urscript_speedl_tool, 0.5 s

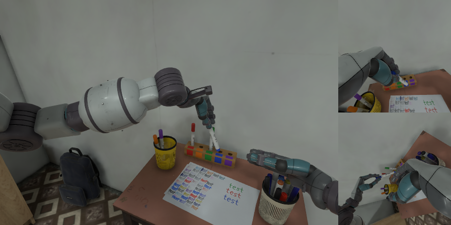R 227 348 407, -84 0 54, 44 57 69, 40, tips 21 28 153, 34 88 155, 9 88 155. L 137 351 613, 39 92 5, -29 17 -94, 4, tips 23 -44 154, 34 -65 154, 9 -72 155. Base. Camera 595, -1 45 89, 100 2 0

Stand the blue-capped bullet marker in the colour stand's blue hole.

speedl(in_tool([0.000, 0.000, 0.000, 0.00, 0.00, 0.00]), a=5) # right
rq_move(168) # right
set_thumb([0.000, 0.000, 0.000]) # right
set_index([0.000, 0.000, 0.000]) # right
set_middle([0.000, 0.000, 0.000]) # right
speedl(in_tool([0.043, -0.038, 0.096, 0.31, -0.50, 0.27]), a=5) # left
rq_move(255) # left
set_thumb([0.000, -0.005, -0.002]) # left
set_index([-0.001, 0.002, 0.000]) # left
set_middle([0.000, 0.003, -0.001]) # left
set_base([0.000, 0.000, 0.000])
